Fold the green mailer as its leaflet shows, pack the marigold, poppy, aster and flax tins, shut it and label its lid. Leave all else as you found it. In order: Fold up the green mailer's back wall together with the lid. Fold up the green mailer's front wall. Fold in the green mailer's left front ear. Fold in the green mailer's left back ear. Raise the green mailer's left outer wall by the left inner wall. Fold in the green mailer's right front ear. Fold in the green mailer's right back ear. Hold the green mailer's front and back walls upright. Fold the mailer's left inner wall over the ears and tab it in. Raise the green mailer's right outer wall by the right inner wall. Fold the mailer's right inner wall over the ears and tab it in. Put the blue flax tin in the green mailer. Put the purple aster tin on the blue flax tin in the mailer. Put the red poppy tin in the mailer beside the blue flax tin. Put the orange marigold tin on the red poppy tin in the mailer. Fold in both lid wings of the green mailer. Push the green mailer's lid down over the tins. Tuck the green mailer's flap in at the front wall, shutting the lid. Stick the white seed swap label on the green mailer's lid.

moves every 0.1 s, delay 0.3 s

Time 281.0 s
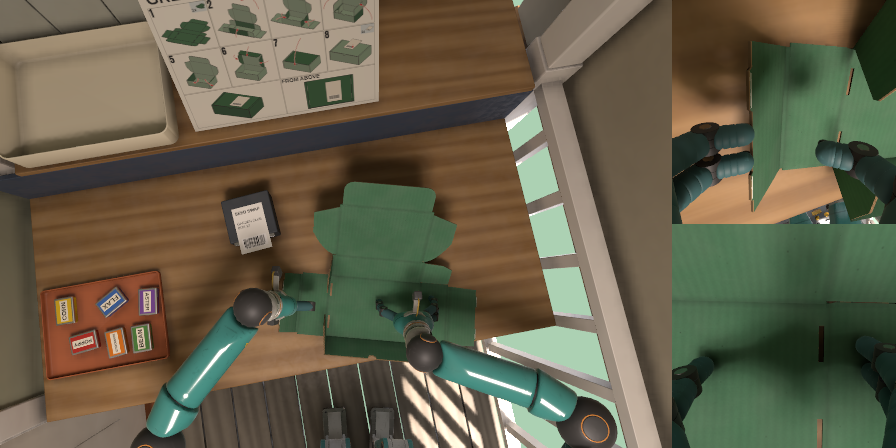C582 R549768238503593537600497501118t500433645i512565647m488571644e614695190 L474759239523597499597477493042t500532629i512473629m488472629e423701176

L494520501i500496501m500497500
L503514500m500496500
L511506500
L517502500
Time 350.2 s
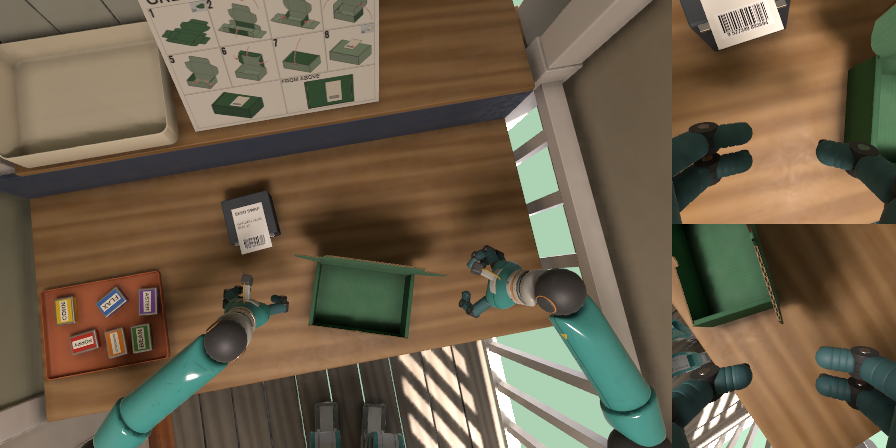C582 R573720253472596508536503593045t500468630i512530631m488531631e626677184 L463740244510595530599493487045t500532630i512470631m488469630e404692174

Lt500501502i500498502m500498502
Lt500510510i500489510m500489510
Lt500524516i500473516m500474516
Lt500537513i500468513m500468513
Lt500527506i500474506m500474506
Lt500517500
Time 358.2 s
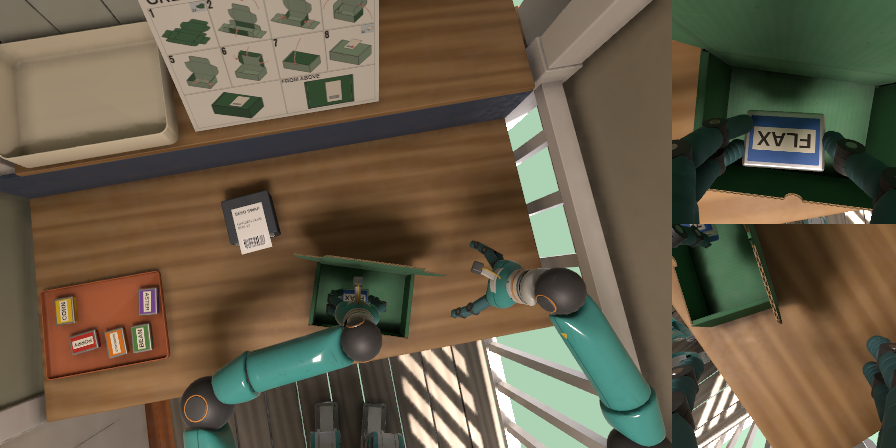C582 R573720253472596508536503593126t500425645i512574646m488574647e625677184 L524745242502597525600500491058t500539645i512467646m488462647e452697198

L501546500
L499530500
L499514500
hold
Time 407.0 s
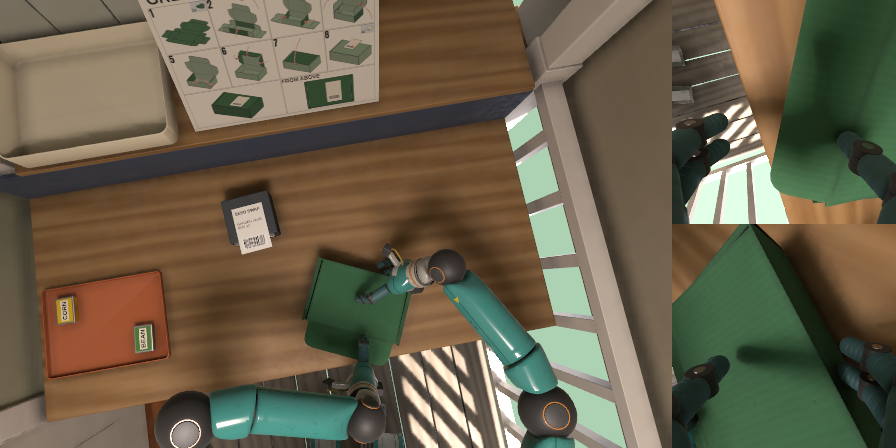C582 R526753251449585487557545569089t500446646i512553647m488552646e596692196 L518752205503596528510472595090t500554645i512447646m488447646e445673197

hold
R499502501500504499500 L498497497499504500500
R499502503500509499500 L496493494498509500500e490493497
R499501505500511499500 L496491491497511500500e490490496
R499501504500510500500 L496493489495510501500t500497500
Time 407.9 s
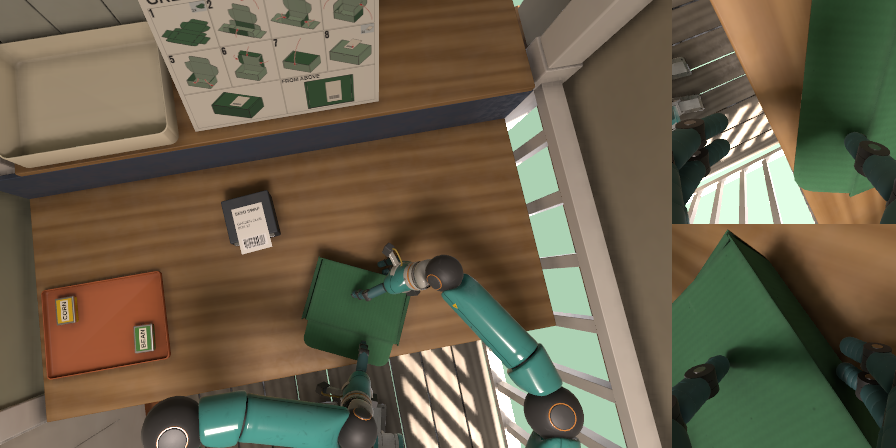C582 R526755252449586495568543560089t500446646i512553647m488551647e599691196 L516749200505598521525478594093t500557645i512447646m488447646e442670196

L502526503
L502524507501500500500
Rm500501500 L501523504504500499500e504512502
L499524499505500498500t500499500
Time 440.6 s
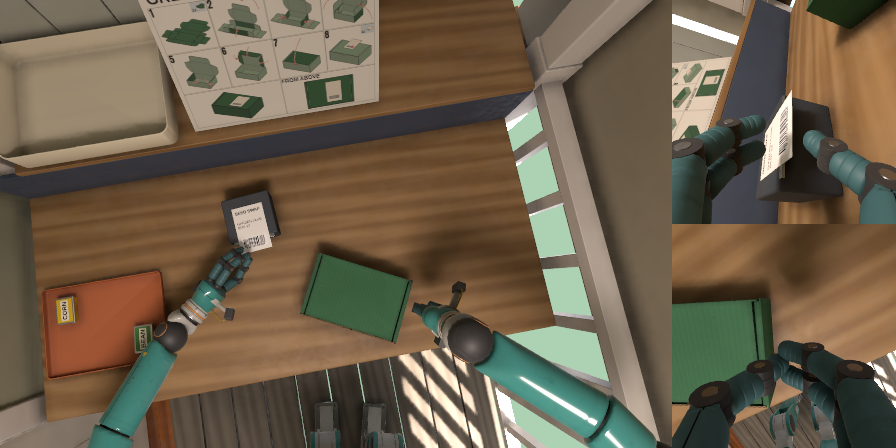C582 R556735237496599515596508472000t500495645i512504646m488504646e616657184 L451752268563518575509595470027t500523645i512479646m488479646e396709158

Lt500496500i500505500m500505500
L500500500t500496500i500505500m500505500
Lt500496500i500505500m500505500
Lt500496500i500505500m500505500
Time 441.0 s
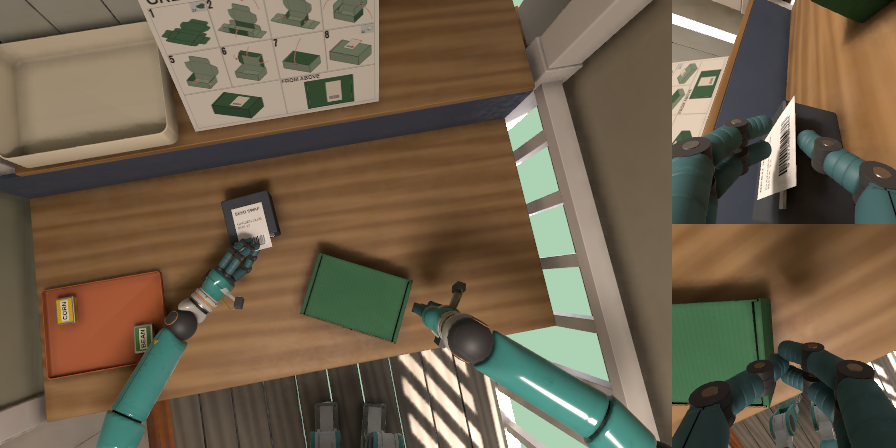C582 R556735237496599515596508472000t500495645i512504646m488504646e616657184 L454753272563518575508595470017t500518645i512484646m488484646e398711162

Lt500496500i500505500m500505500
Lt500496500i500505500m500505500
Lt500496500i500505500m500505500
Lt500496500i500504500m500504500
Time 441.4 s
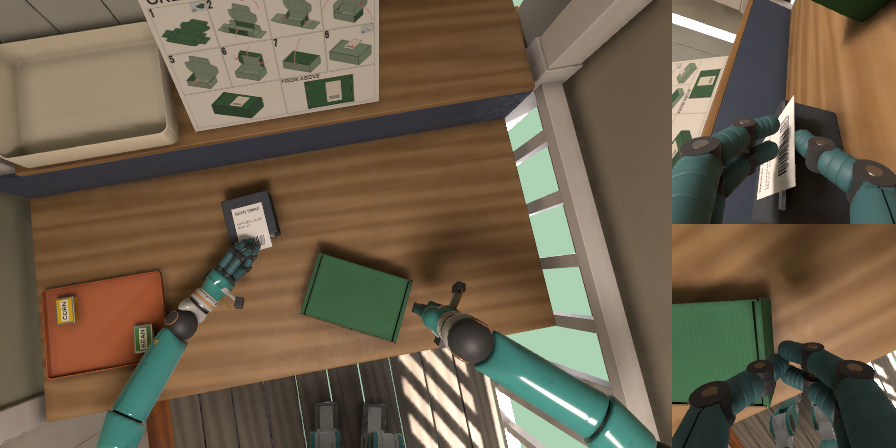C582 R556735237496599515596508472000t500495645i512504646m488504646e616657184 L454752272563518575509595470006t500513645i512491647m488490647e398711162

Lt500496501m500500499
Lt500498499i500502499m500503498
Lt500493496i500506497m500508496
Lt500488493i500510495m500513495
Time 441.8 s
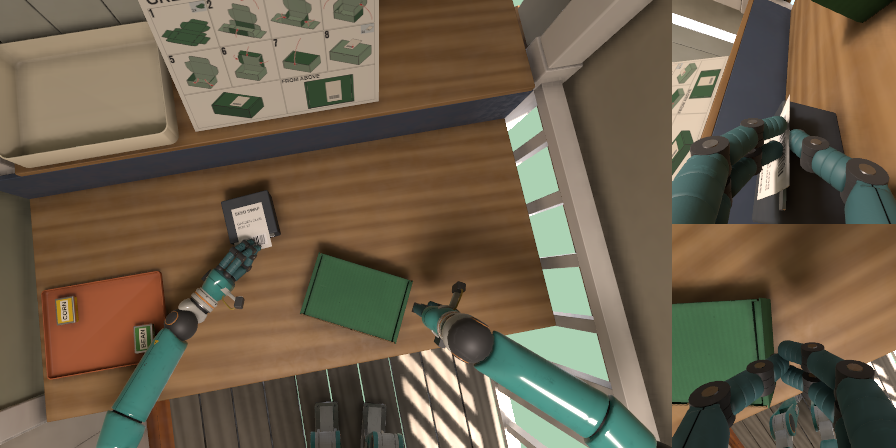C582 R556735237496599515596508472000t500495645i512504646m488504646e616657184 L454752272563518576509595470000t500510646i512495647m488492647e398711162

Lt500487493i500510495m500513494
Lm500513495
hold
hold
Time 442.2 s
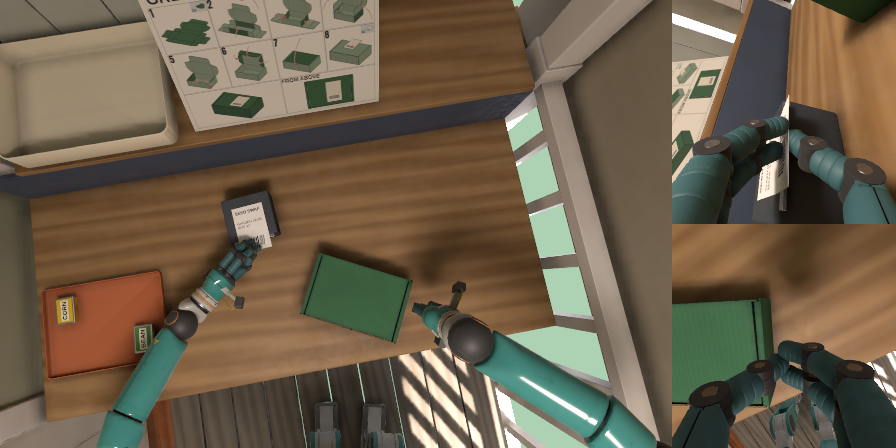C582 R556735237496599515596508472000t500495645i512504646m488504646e616657184 L454752272563518576509595470000t500508645i512496646m488494646e398711162

hold
hold
hold
hold
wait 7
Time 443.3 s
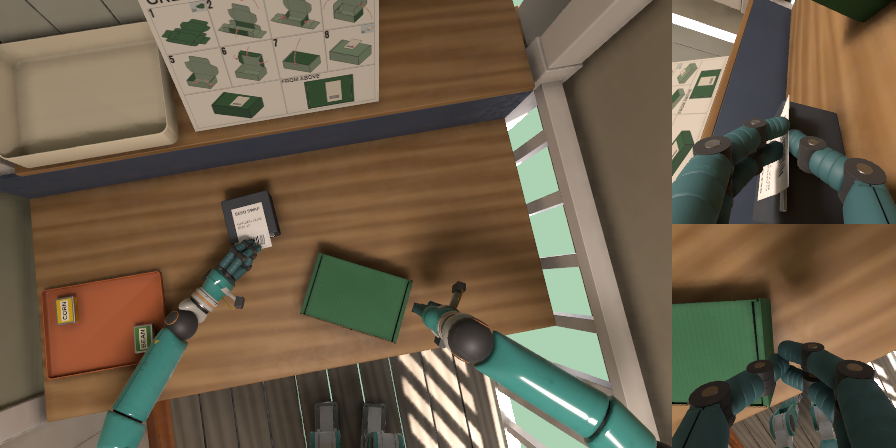C582 R556735237496599515596508472000t500495645i512504646m488504646e616657184 L454752272563518576508595470000t500508645i512497646m488494647e398711162

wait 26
Li500508497m500513494
hold
hold
hold
hold
hold
hold
hold
hold
hold
hold
hold
hold
L501496496
L502491491
L504487485
L503484483i500509495
L505482483
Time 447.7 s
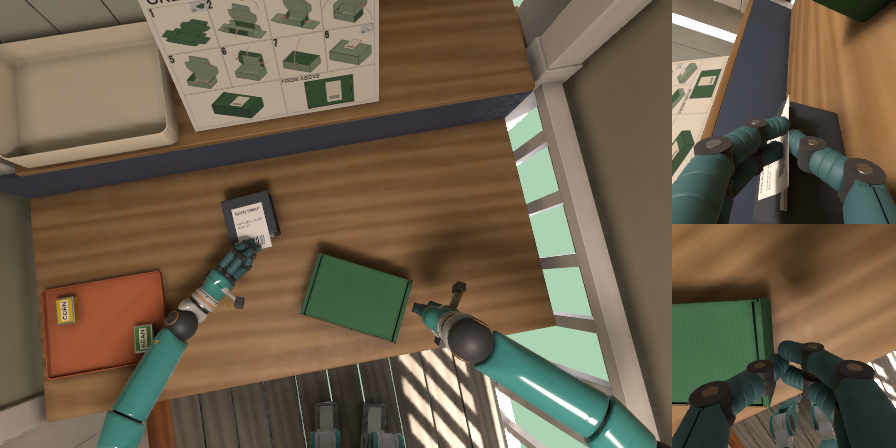C582 R556735237496599515596508472000t500495645i512504646m488504646e616657184 L454751271563518576509595470000t500508644i512496646m488495646e397710161

L506479482
L506473480
L505469480
L503478487
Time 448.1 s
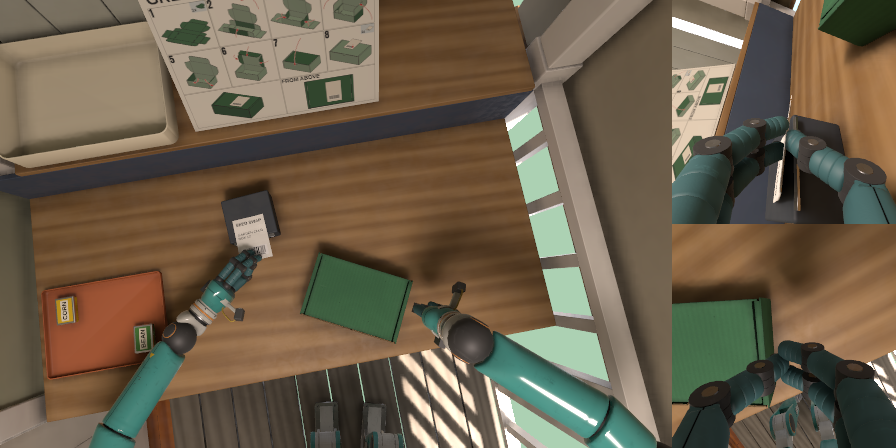C582 R556735237496599515596508472000t500495645i512504646m488504646e616657184 L456743263563518576508595470000t500508644i512496646m488495646e392706154

hold
hold
L500500501501500500500
hold
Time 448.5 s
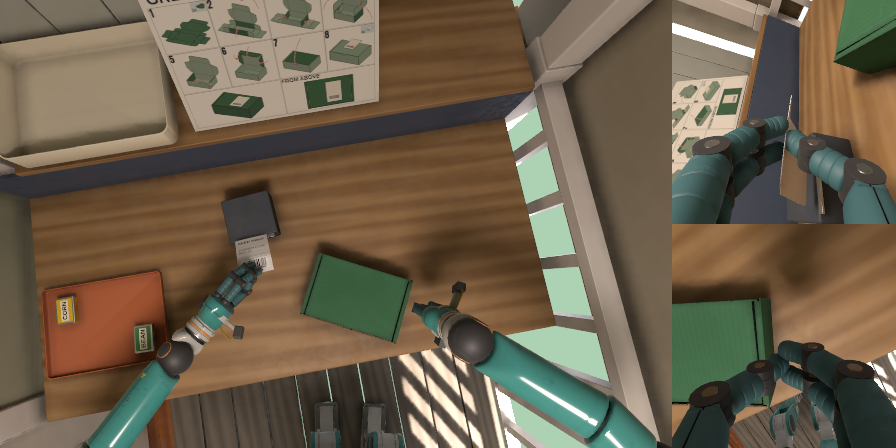C582 R556735236496599515596508472000t500495645i512504646m488504646e616657184 L458734257563519576508595470000t500508644i512496646m488495646e389701149

hold
hold
hold
hold
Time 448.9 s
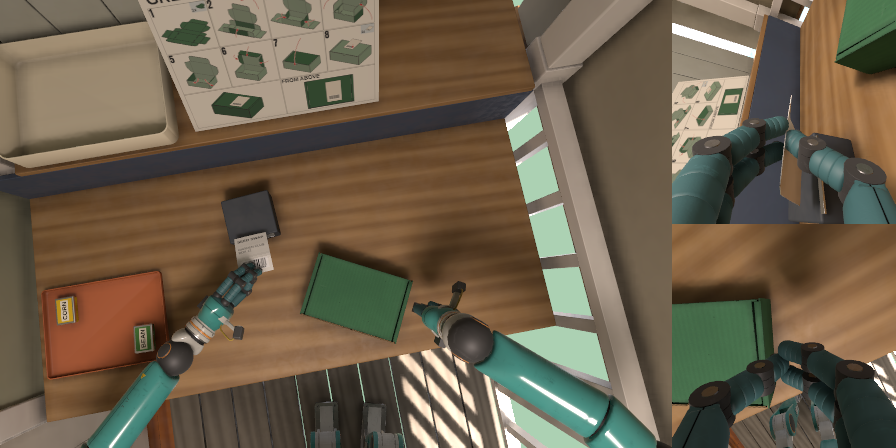C582 R556735237496599515596508472000t500495645i512504646m488504646e616657184 L458734257563518576508595471000t500508644i512496646m488495646e389701149

hold
hold
hold
hold
hold
hold
hold
hold
hold
Li500511495m500510495
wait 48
L519500492500505499500
L538500484500510498500i500512494m500509496
L545500481500512498500
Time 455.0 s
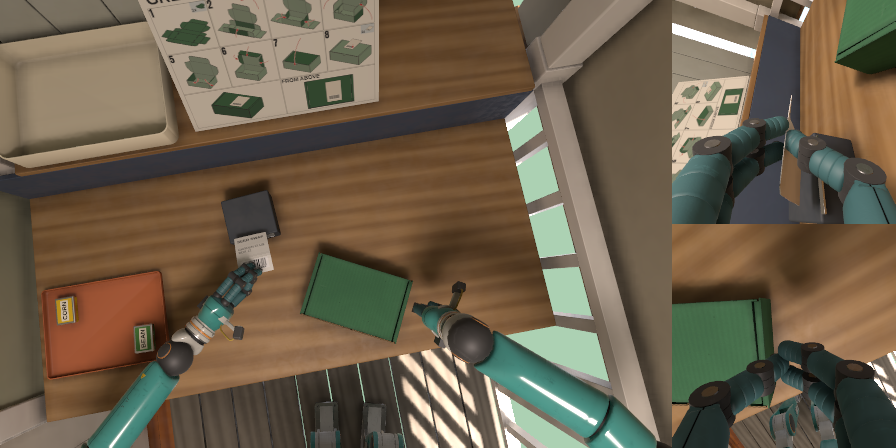C582 R556735237496599515596508472000t500495645i512504646m488504646e616657184 L458734257563518576508595471000t500508644i512496646m488495646e389701149

L544500480499513498500
L544500480499513498500
L544500481500512498500
L544501481500512498500
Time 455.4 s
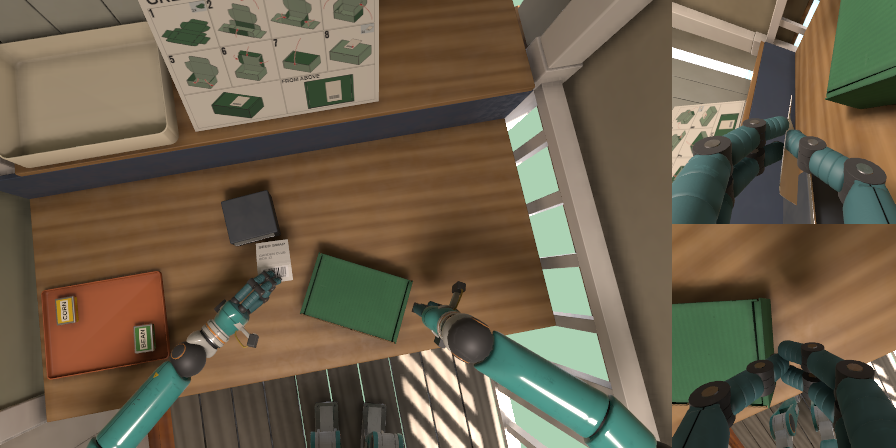C582 R556735237496599515596508472000t500495645i512504646m488504646e616657184 L474734251573516566507595469000t500508644i512496646m488495646e391702154

L544500481500513498500
L544500481500513498500
L544500481500512498500
L544500481500512498500
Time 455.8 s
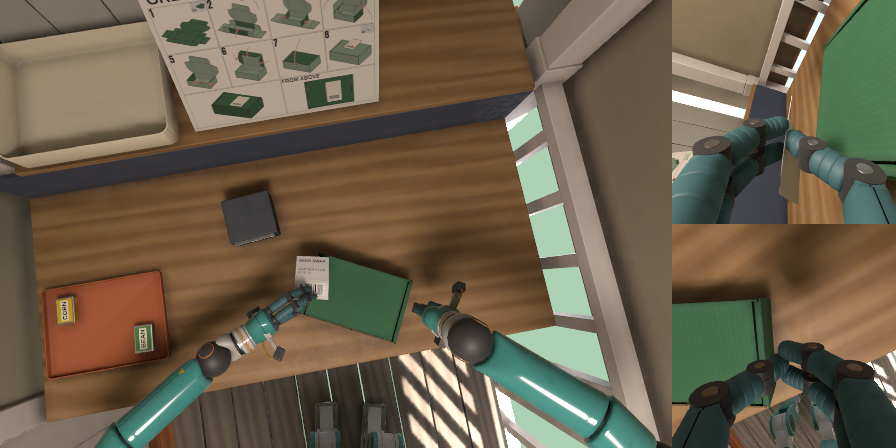C582 R556735237496599515596508472000t500495645i512504646m488504646e616657184 L496734241586513549503595468000t500508644i512496646m488495646e396703161

L541500483500511499500
L526500489500507500500
hold
hold
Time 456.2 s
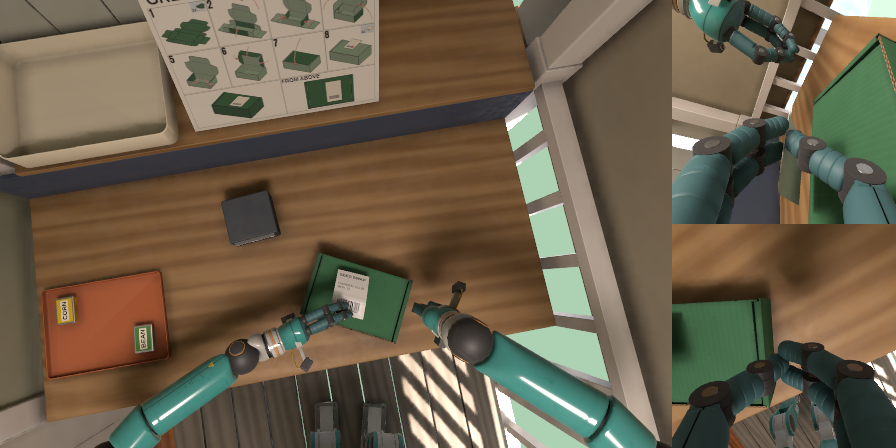C582 R556735237496599515596508472000t500495645i512504646m488504646e616657184 L515734233594511533500595468000t500508644i512496646m488495646e403705170

hold
hold
hold
hold
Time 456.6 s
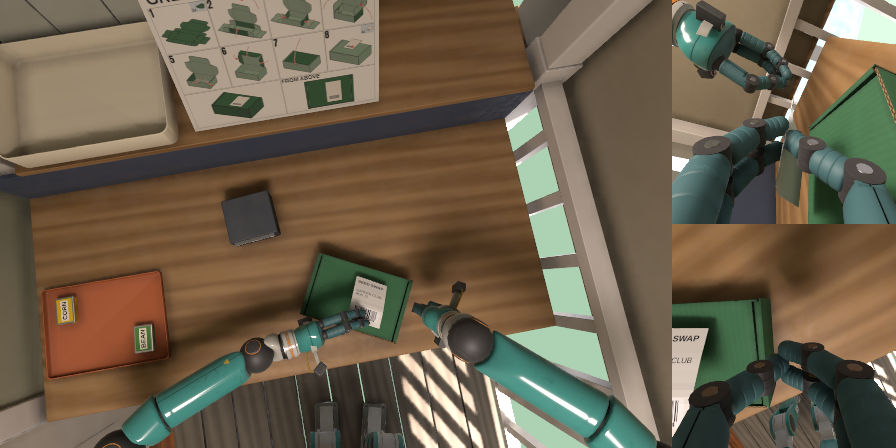C582 R556735237496599515596508472000t500495645i512504646m488504646e616657184 L517734231595511531499595468000t500508644i512496646m488495646e404705172

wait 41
Lt500489495m500510495
hold
hold
hold
hold
hold
hold
hold
hold
hold
hold
hold
hold
hold
hold
hold
hold
hold
hold
hold
hold
hold
hold
hold
hold
hold
hold
hold
hold
hold
hold
hold
hold
hold
Li500513493
hold
hold
hold
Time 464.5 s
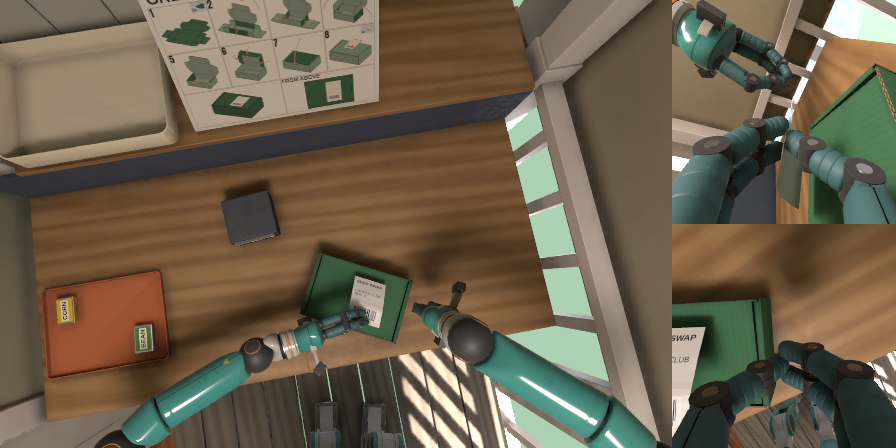C582 R556735237496599515596508472000t500495645i512504646m488504646e616657184 L517734232594511531499595468000t500508644i512496646m488495646e404705172

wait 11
R480503509498500501500 L502509501493501502500
R461505518496500501500 L503518502486502504500
R453507522496499501500 L501519503483502505500
R454507522497499501500 L500515502482501505500
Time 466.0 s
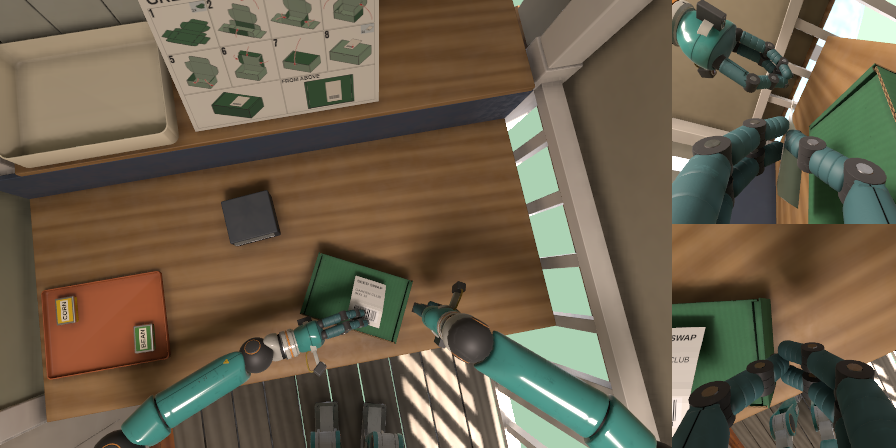C582 R555735237496599514596508472000t500495645i512504646m488504646e613658186 L518734232594512530499594467000t500508644i512496646m488495646e405704173

R454507522497500501500 L501511502483501505500
R458509520497501501500 L501508501484502505500
R473522512498500501500 L500505501490501504500
R491533503
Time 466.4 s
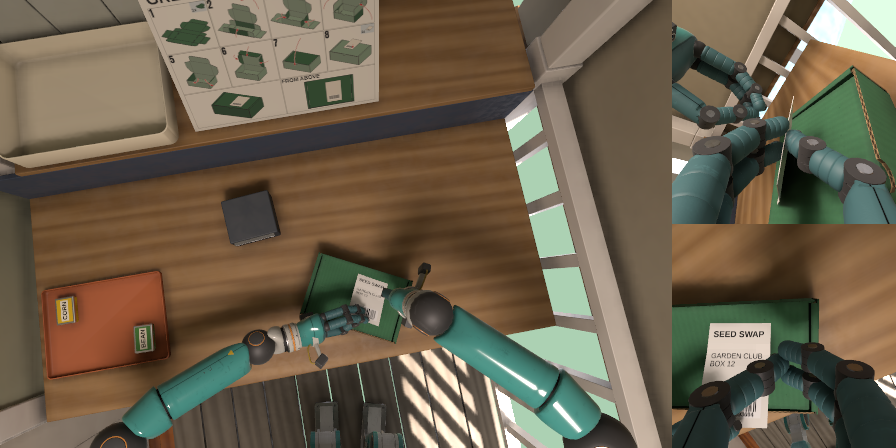C582 R532738247494600508596507472000t500495645i512504646m488504646e591665195 L518743232594526522491581442000t500508644i512496646m488495646e410694179

R500529500e497511502
R501517500e500505500
R500512500
R500513500
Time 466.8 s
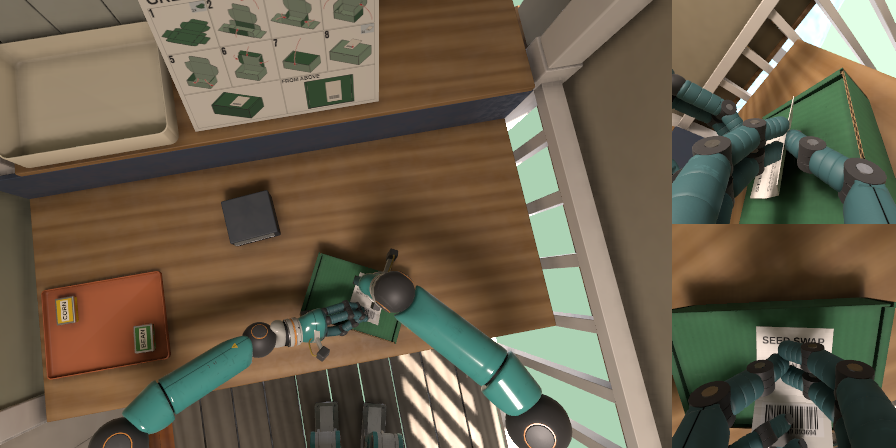C582 R525748250494600505596507472000t500495645i512504646m488504646e582673197 L518744233593531519488575435000t500508644i512496646m488495646e412689182

R501510500i500498500m500499500
Rt500509495i500493497m500493497
Rt500517490i500487494m500487494
R501509500t500520488i500484492m500485492 L500500501
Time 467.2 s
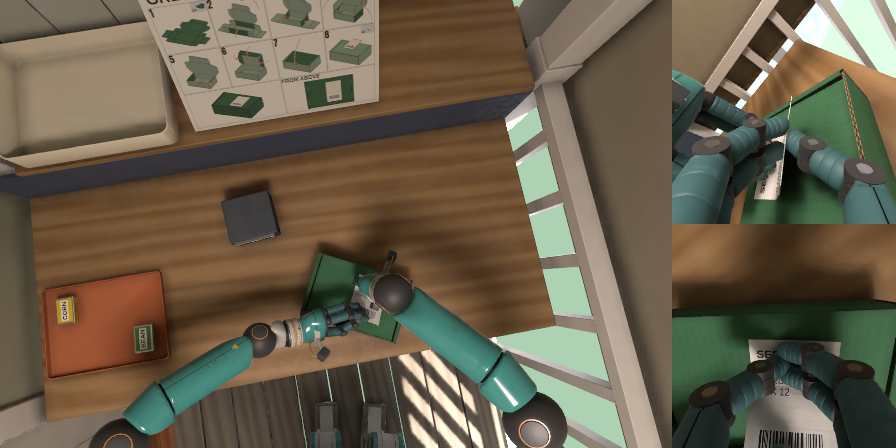C582 R525752250493600506596508472000t500496645i512503646m488504645e582674197 L518744232593531519488575435000t500508644i512496646m488495646e412689182

Rt500517491i500486494m500488494
Rt500512494i500490496m500492496
Rt500508496i500494497m500495498
Rt500504499i500497499m500498500 L500499502
